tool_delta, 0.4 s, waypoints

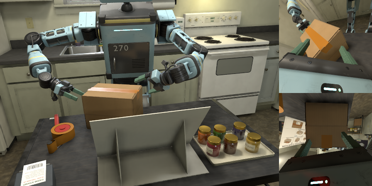R -346 464 1079, 89 41 -20, 12 21 97, 100. L 11 388 1010, -75 44 49, 63 70 34, 100. Base. Camera 1362, -1 39 92, 100 3 0

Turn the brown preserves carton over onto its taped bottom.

R492504504502489512500 L492510505509500474500 B500500500
